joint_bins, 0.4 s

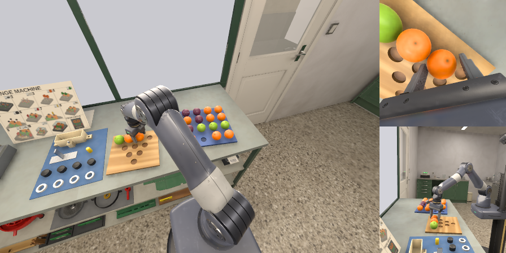R joints -26 59 60 2 56 -22, 590 270 37, 6 6 -100, 74 -68 0, 66. Torso joints 530. Base. Camera 17 132 703, 63 -19 -75, -29 -96 0

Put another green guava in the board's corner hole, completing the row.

133 109 135 128 140 127 163 128 128 128 128
